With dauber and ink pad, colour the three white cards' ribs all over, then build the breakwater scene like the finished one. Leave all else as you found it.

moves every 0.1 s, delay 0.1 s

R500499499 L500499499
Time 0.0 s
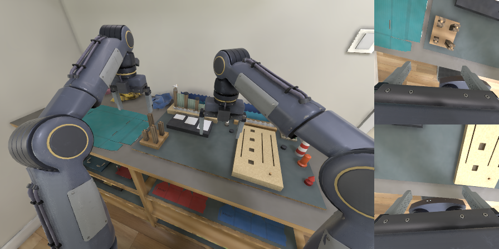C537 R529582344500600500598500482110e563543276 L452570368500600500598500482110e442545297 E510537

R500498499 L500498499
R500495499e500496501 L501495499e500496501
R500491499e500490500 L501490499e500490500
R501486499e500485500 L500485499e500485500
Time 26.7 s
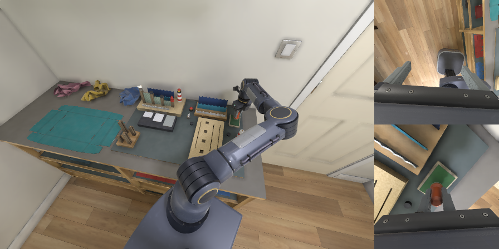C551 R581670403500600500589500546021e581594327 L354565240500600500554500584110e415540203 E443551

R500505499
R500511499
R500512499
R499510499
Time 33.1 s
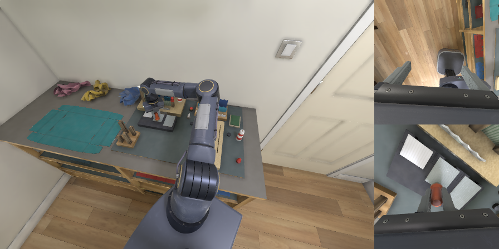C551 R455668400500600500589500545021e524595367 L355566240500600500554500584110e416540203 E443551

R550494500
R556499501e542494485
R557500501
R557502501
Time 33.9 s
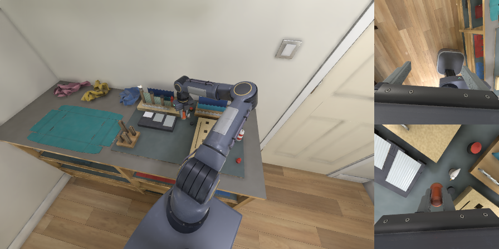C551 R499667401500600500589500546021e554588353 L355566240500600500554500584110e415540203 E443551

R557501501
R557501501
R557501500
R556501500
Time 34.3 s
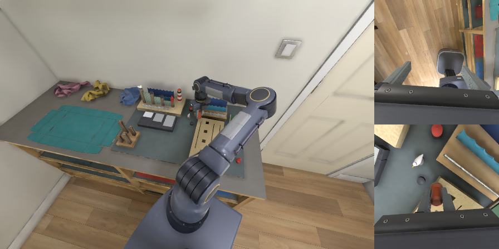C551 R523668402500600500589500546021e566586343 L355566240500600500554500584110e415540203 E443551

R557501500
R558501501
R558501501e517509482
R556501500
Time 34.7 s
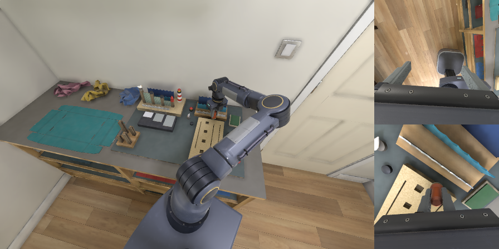C551 R547669403500600500589500546021e574587334 L354566240500600500554500584110e415540203 E443551

R558501500
R556501501
R553501501
R542500500
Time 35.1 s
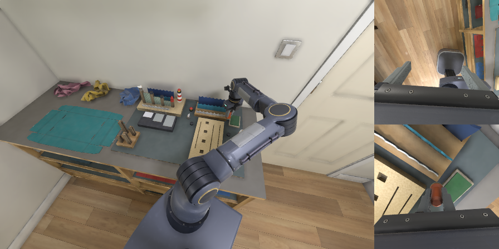C551 R571670403500600500589501546021e579591328 L354566240500600500554500584110e415540203 E443551

R529500499
R515499499
R505499499
hold
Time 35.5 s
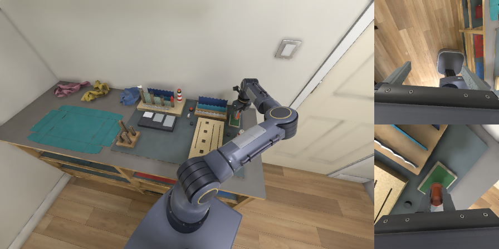C551 R581670404500600500589500546021e581594327 L354566240500600500554500584110e415540203 E443551

R500499499
R500500499
R500505499
R499510499
R500512499
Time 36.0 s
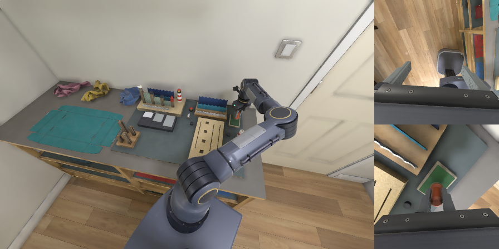C551 R581671404500600500589500546021e581595327 L354566240500600500554500584110e415540203 E443551

R500511499
R500509499
R499506499
R500503499
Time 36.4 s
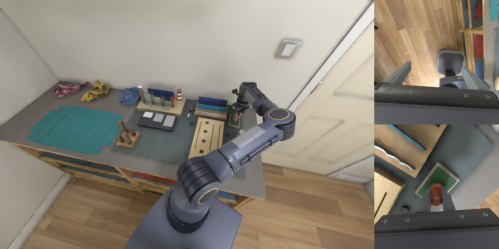C551 R581676404500600500589500545021e581597328 L354566240500600500554500584110e415540203 E443551

R500501499
R499493499
R496483499
R483476499
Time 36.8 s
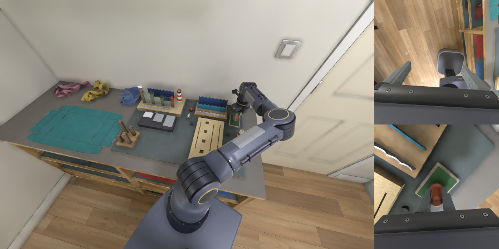C551 R581675404500600500589500545021e581597328 L354566240500600500554500584110e415540203 E443551

R467477500
R454485501
R447492501
R443496501
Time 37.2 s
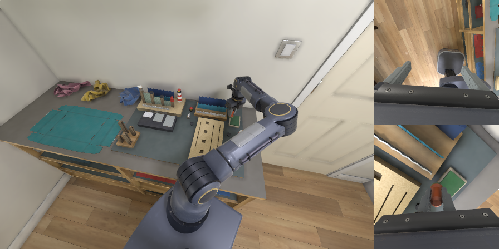C551 R569667404500600500589500545021e579590329 L354566240500600500554500584110e415540203 E443551

R444498501
R442499501
R443500501
R443500501e483502521
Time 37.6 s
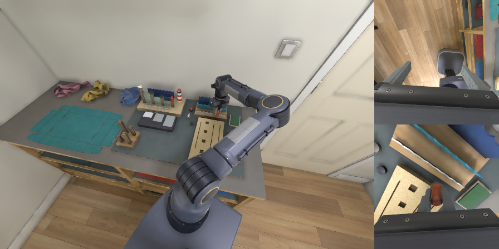C551 R545666405500600500589500545021e573587335 L354566240500600500554500584110e415540203 E443551

R442500501e481504523
R444500501
R444500501
R443500500
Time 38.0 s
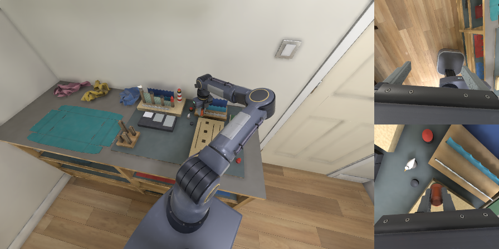C551 R521667406500600500589500545021e565588344 L354566240500600500554500584110e415540203 E443551

R442500500
R445500501
R444500501
R444500501
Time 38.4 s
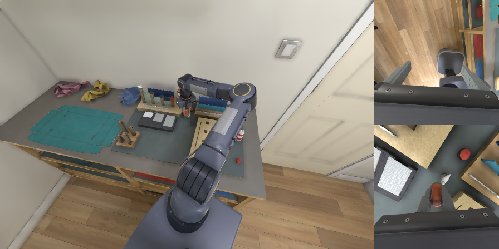C551 R497668407500600500589500545021e553590355 L355566240500600500554500584110e415540203 E443551

R443500501
R444500501
R443499501
R444499501
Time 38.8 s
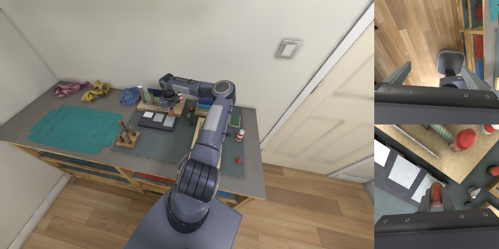C551 R473668408500600500589500545021e536594364 L355566240500600500554500584110e416540203 E443551

R444500501
R445500501
R446500501
R459499500e462518503
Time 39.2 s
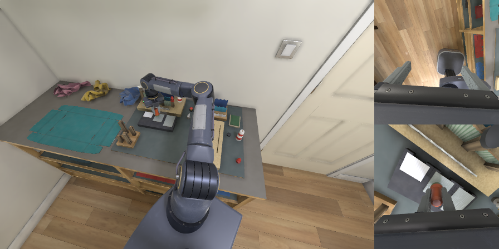C551 R449668409500600500589500545021e516599369 L355566240500600500554500584110e416540202 E443551

R471499500e475535503
R487500500e489532502
Re495517501
hold
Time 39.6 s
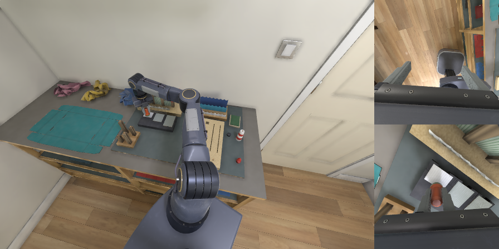C551 R436669409500600500589500545021e504610370 L355566240500600500554500584110e416540202 E443551

R500498499
R501499499
R504499500 B500500502
R509499502500501500500 B500500506
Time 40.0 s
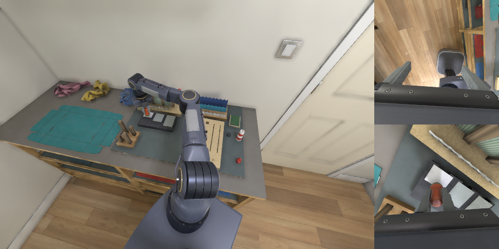C551 R436669409500600500589500545021e504611370 L355566240500600500554500584110e416540202 E443551

R514498504500502500500 B500500511
R519498505500503500500 B500500515
R522499505500504500500 B500500518
R524499506500504500500 B500500520
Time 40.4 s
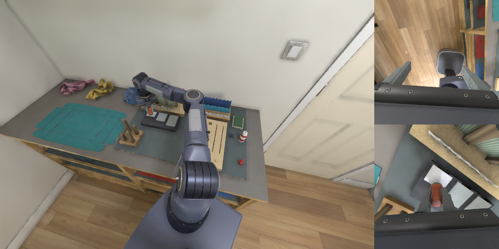C551 R443668411500600500591500543021e510610370 L355566240500600500554500584110e416540203 E443551

R525499506500504500500 B500500520
R524499505500504500500 B500500519
R522499504500504500500 B500500518
R519499503500503500500 B500500515
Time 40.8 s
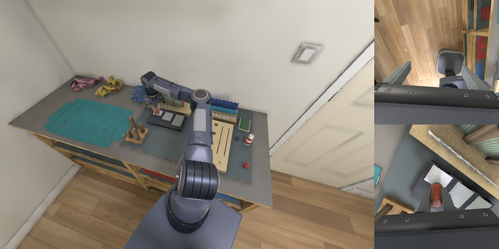C551 R453669414500600500593500537021e518609370 L355566240500600500554500584110e416540203 E443551

R514499502500502500500 B500500511
R508499500 B500500507
R503499499
hold
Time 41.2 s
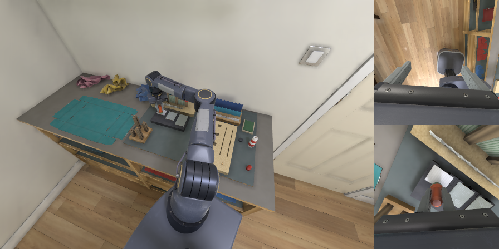C551 R457669415500600500594500535021e521609370 L355566240500600500554500584110e416540203 E443551

hold
R501506498
R501513498
R498514499
R494508501
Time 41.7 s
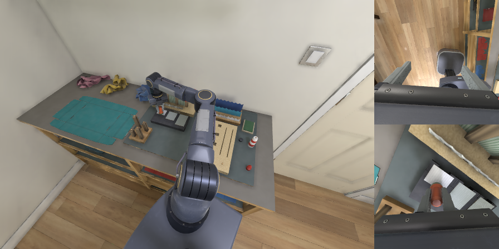C551 R458672415500600500594500535021e522610370 L355566240500600500554500584110e416540203 E443551

R489503504
R487502508
R493501515
R503501520
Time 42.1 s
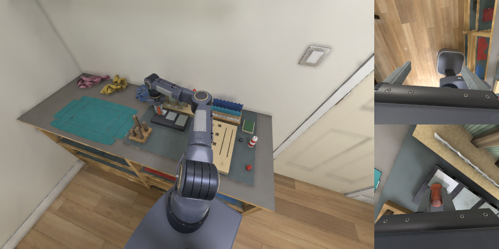C551 R454673417500600500594500535021e516612371 L355566240500600500554500584110e416540203 E443551

R511501520
R514501515
R519501505
R522501496
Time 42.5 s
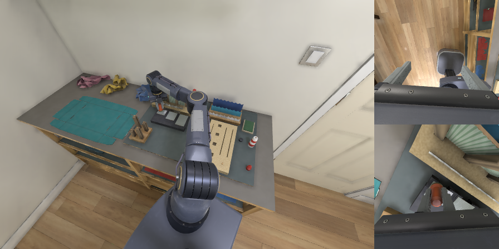C551 R456673424500600499594500535021e513612371 L355566240500600500554500584110e416540203 E443551

R517501488
R508501482
R499502477
R494502476
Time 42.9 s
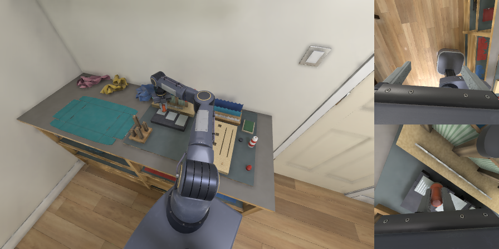C551 R462673421500600500594500535021e521611370 L355566240500600500554500584110e416540203 E443551

R488502484
R484500493
R487493498
R495484498
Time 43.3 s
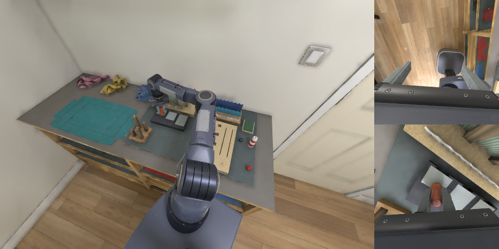C551 R458673415500600500594500534021e521611370 L355566240500600500554500584110e415540203 E443551

R510479493
R522481487
R537488480e541493491
R546496474e550494486
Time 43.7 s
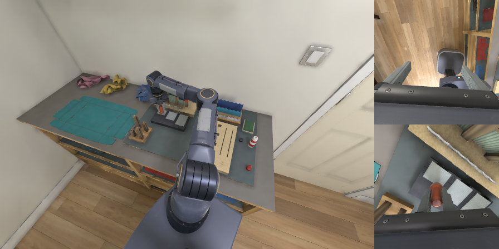C551 R461667413500600500594500535021e526606369 L355566240500600500554500584110e416540202 E443551

R551500472e555493480
R551501471e552493477
R551501471
R550501471
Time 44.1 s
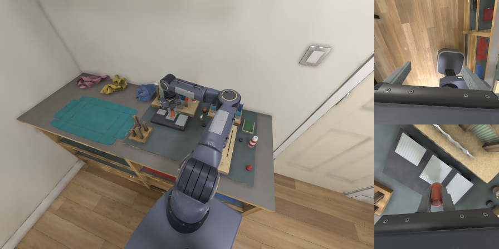C551 R481666402500600500594500535021e548603361 L355565240500600500554500584110e416540203 E443551

R551501471
R551501471e542493464
R550501472e540495461
R551501472e538495457
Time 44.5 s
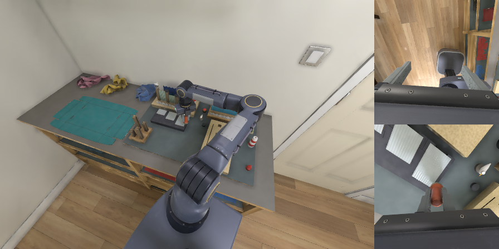C551 R502667390500600500594500535021e566600347 L355566240500600500554500584110e415540203 E443551

R550501472e534494455
R550501472e530494453
R552502471e528495449
R551502471e525498447
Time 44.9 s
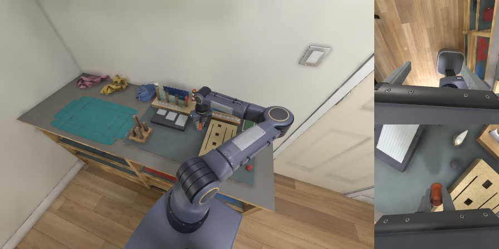C551 R523668379500600500594500535021e581597328 L354566240500600500554500584110e415540203 E443551

R552501471e521498445
R551501471e517498444
R551502471e512499446
R550501473e508500448
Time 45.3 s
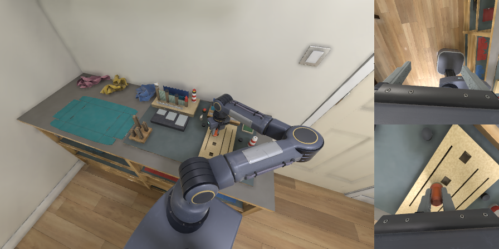C551 R544669367500600500594500535021e590596305 L354566240500600500554500584110e415540203 E443551

R551501472e505501448
R550502472e499491454
R551503472e495485458
R550504472e494489462
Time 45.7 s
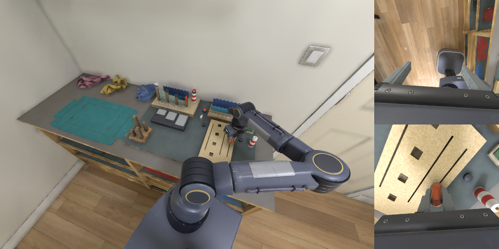C551 R568670354500600500594500535021e591594280 L354566240500600500554500584110e415540203 E443551

R548507473e493489468
R543512476e494493476
R530516484e498502486
R515518492e500503496
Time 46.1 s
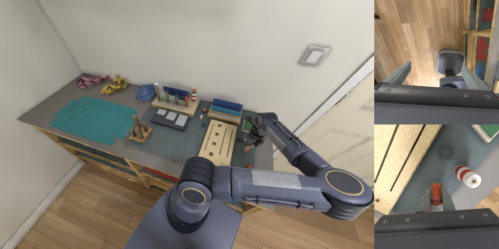C551 R585673345500600500594500535021e589591271 L354566240500600500554500584110e415540203 E443551

R504512498e500498502
R500504499
hold
hold
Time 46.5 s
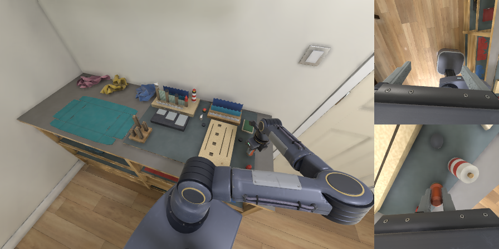C551 R589678343500600500594500535021e589591270 L354565240500600500554500584110e415540203 E443551

R500500500
R500501500
R500503500
R500504500
R500504500
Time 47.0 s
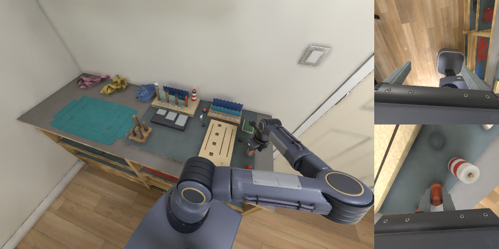C551 R589678343500600500594500535021e590592270 L354565240500600500554500584110e415540203 E443551

R500503500
R500503500
hold
R500500500
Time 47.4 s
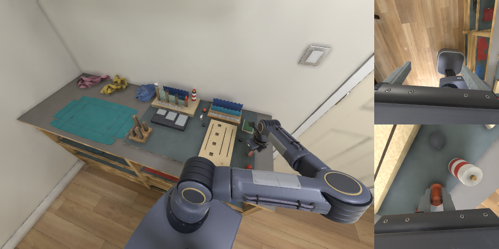C551 R589680343500600500594500535021e590593271 L354565240500600500554500584110e415540203 E443551

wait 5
R500500500500500500517
hold
hold
R499500500501500500500
hold
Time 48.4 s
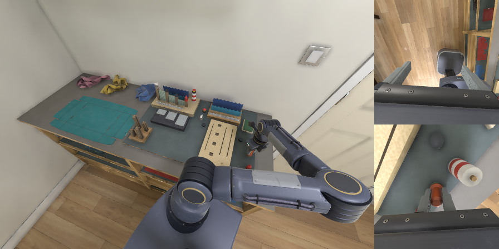C551 R589680343500600500594500535029e590593271 L354565240500600500554500584110e415540203 E443551

R500499499
hold
R500492499
R500481499
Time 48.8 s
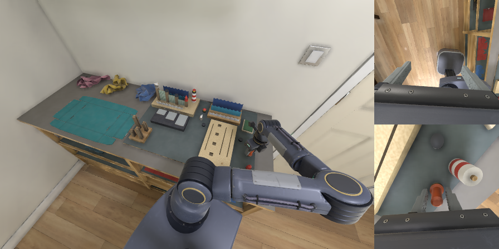C551 R589679343500600500594500535038e589592270 L354565240500600500554500584110e415540203 E443551

R500468500
R499459502500499500484
R498461514500496500500e496484508
R496469529500491500500e502493524
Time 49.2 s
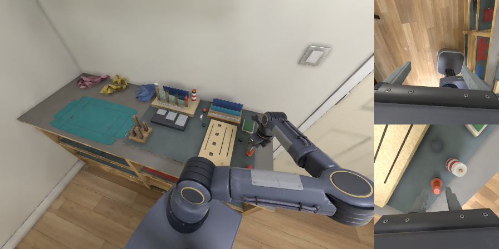C551 R589666344500600500593500536038e587585269 L354565240500600500554500584110e415540203 E443551

R494480544500487500500e506500540
R492489552500485500500e506504549
R491495554500484500500e504509553
R492497555500483500500e502512553
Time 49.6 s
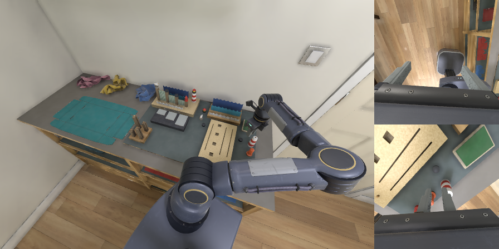C551 R586658363500600500585500553022e589585283 L354565240500600500554500584110e415540203 E443551

R492499556500483500500e499515553
R492499554500484500500
R491499556501483499500
R492499555501483499500
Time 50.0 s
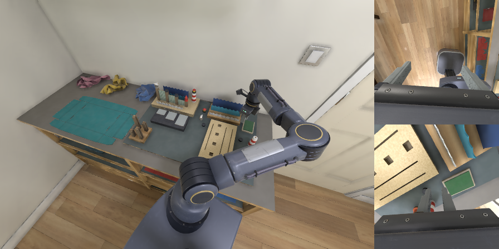C551 R583658387499600499569501572022e588590306 L354565240500600500554500584110e415540203 E443551

R492499554501484500500
R492499555501484500500
R492500554501484499500
R492501554501483499500
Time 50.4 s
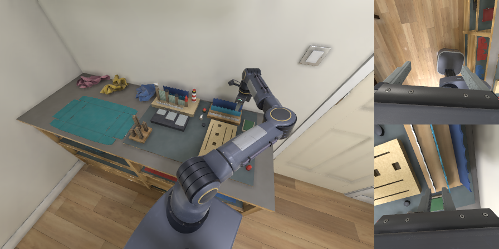C551 R579658410499600500550501587022e580596329 L354565240500600500554500584110e415540203 E443551

R494501543501487499500
R496501531501490499500
R499500517
R501499506501498500500
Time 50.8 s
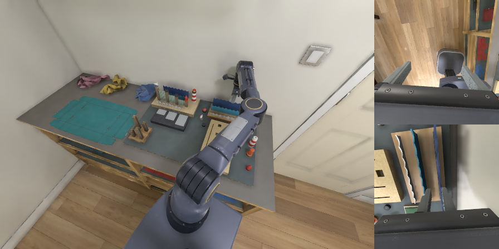C551 R577659427500600500534500594022e566602348 L354565240500600500554500584110e415540203 E443551

R501499500
R501499498500500500500
hold
hold
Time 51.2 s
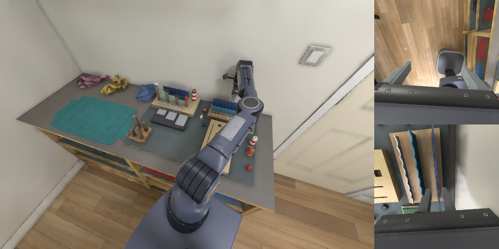C551 R577659428500600500533500594022e564603350 L354565240500600500554500584110e415540203 E443551

R500508499
R500518499
R499523499
R499520499500500500478
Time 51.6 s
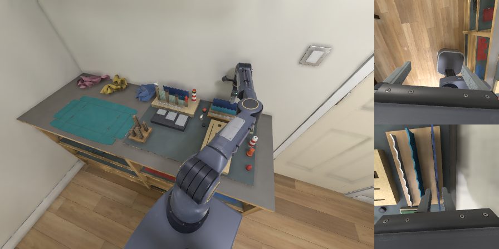C551 R577664428500600500533500594022e564605350 L354565240500600500554500584110e415540203 E443551

R500512499
hold
hold
hold
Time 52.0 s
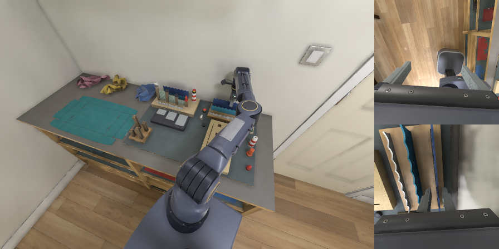C551 R576668428500600500533500594011e564608350 L354565240500600500554500584110e415540203 E443551

hold
R500497498
R500489498
R500478497500501500500
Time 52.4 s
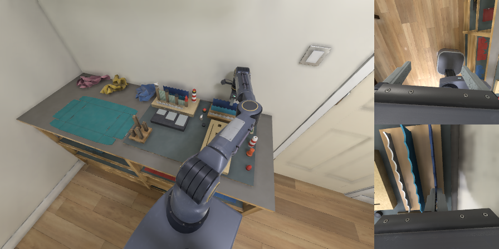C551 R576668428500600500533500594002e564608350 L354565240500600500554500584110e415540203 E443551

R499466491501505500500
R497460483501510500500
R495465470501517501500
R492479459500524501500
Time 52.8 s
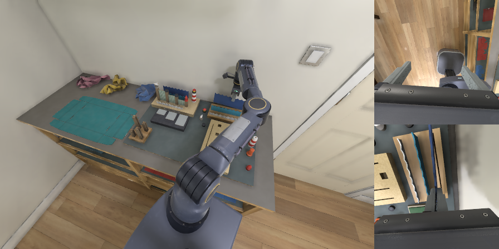C551 R575654423500600501543499590002e568600346 L354565240500600500554500584110e415540203 E443551

R491491450500529501500e531480452
R489498446501532501500e529483448
R489502446501532502500
R489502446501532502500
